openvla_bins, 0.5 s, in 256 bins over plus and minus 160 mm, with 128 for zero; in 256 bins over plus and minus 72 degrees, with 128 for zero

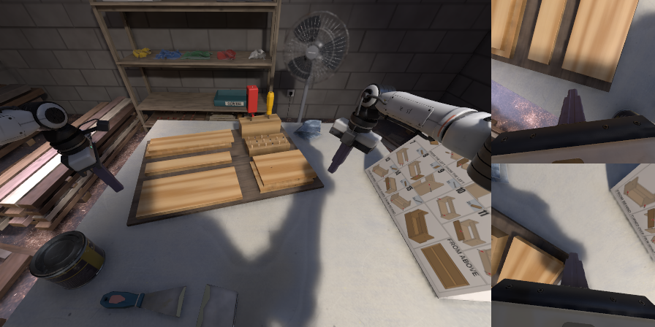R 307 18 656, -15 75 65, 62 58 -53, 0. L -409 75 596, 15 70 70, 62 49 -62, 0. Base. Head 0 43. Camera 527, 0 -73 -68

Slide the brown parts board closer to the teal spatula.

121 155 152 128 128 128 0 133 153 154 128 128 128 0 128 128 128 128 128
